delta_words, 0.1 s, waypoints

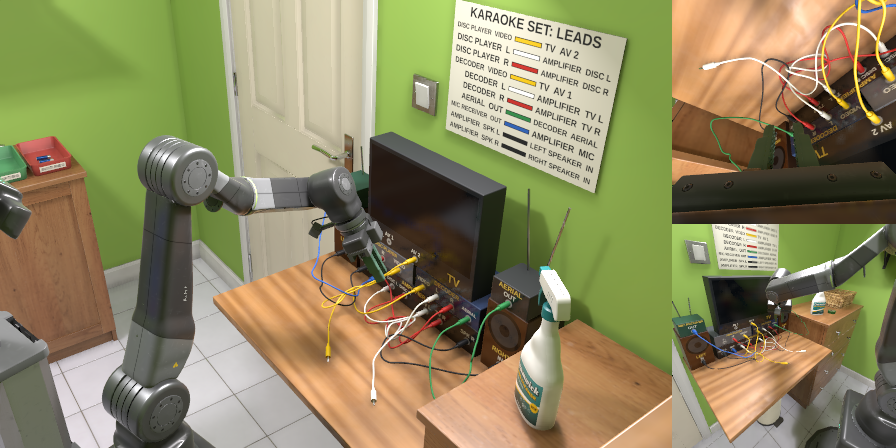R 90 808 1205, 45 89 -8, 18 0 98, 21. Base. Camera 1822, 0 49 87, 100 1 0

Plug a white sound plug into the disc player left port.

R left 21 down 33 near 70 cw 33 tipleft 1 B500500500
